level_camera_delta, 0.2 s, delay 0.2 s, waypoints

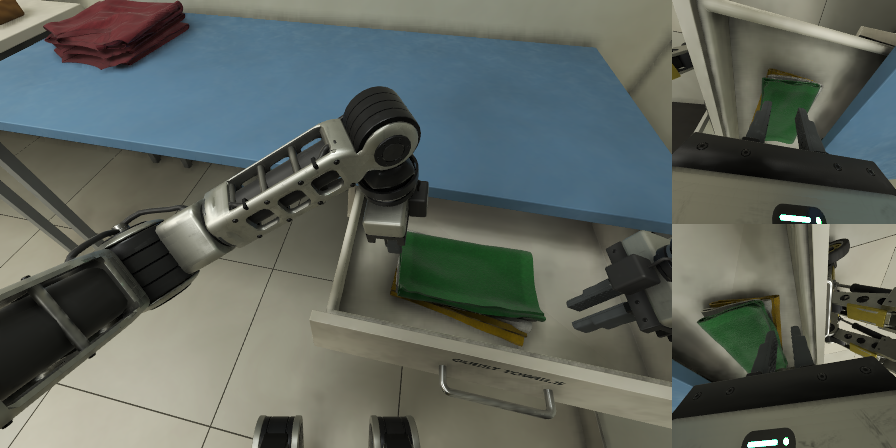R 340 406 160, -26 96 2, -22 -4 -97, 21. L 93 376 275, 24 96 11, 23 -16 96, 34. Base. Head 0 52. Camera 1222, 0 79 62, 100 0 0

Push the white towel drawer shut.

R503501477500500498497 L472484509497500501500 B500500500 E500499
